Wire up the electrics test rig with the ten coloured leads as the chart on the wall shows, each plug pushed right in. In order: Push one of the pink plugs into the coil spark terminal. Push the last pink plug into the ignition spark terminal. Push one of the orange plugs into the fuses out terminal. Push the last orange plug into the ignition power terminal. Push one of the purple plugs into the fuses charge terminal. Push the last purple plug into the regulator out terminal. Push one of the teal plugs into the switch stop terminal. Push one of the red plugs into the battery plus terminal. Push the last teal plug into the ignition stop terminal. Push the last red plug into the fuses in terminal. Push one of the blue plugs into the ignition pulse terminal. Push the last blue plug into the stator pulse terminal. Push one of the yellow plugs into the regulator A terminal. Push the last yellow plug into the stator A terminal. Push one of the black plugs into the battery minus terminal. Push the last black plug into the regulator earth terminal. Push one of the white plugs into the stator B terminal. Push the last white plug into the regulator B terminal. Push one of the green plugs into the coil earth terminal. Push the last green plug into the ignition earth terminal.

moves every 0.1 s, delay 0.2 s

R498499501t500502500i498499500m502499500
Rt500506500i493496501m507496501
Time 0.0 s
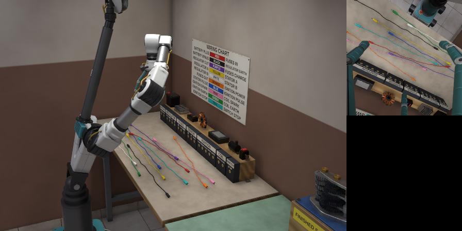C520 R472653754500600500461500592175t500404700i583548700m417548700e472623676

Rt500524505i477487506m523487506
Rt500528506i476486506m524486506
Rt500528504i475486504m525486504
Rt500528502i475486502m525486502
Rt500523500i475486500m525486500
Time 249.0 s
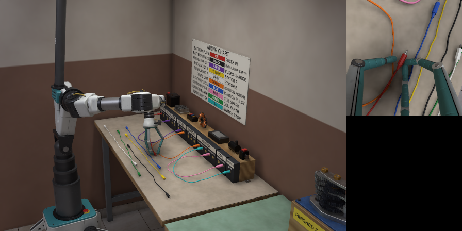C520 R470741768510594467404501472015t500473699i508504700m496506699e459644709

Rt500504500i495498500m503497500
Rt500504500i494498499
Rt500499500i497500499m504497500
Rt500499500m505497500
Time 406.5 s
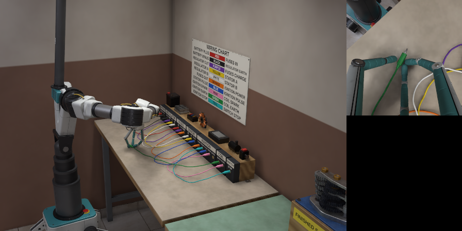C520 R438741795478594528578500563015t500474699i508504700m495504698e449655689

Rt500504500i495497499m502498501
hold
R499502500t500505500i495498500
Rt500504501m502499501
Rt500504500
R499502501t500505500
Rt500502499i495498498
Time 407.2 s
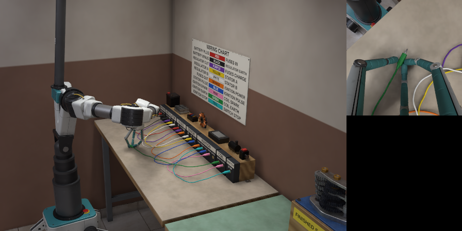C520 R438741795478593528578500563009t500478700i506502701m497502699e449655689

Rt500511496i483492492m512492494
R499496501t500520493i472485485m524486487
R499484500t500526490i464481479m531482481e496495496
R502472498501505500500m531482482e490492488
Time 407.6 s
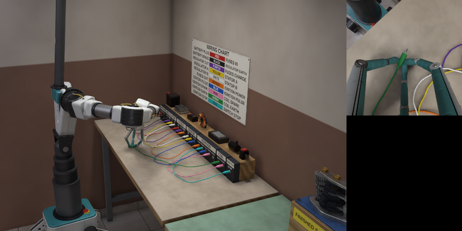C520 R438741795478593528578500563007t500480699i506502701m498502699e449655689

R507464493501513500500t500517495i473487487m522487489
R512466488500522500500t500516496i474487487
R517474483500530500500
R520482481500535500500t500516495
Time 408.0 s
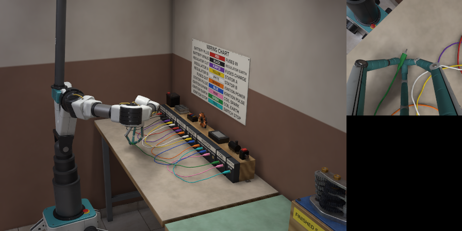C520 R439735795479593529581500559004t500482698i505501700m498502699e447653686

R522487480500537500500
R522488480500538500500
R522489480499538500500
R522489480499538500500
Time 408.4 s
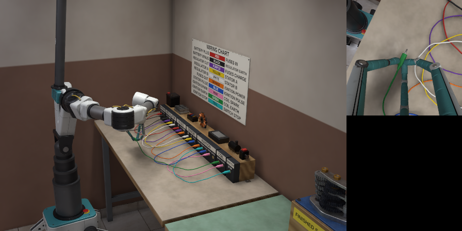C520 R446728789491593535596499527005t500482698i505501700m498502699e439654677

R524489479500538500500
R530490475500538500500
R539490470500538499500
R547492465499535499500
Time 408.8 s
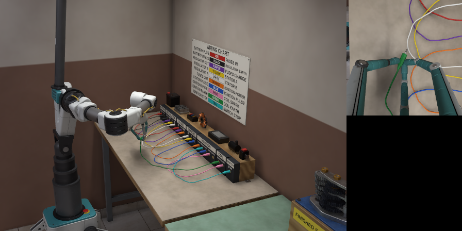C520 R455725782505593535599500485005t500482698i505501700m498502699e432657671

R555494461499530499500
R559497459500525500500
R561499458500521500500
R562500457500519500500
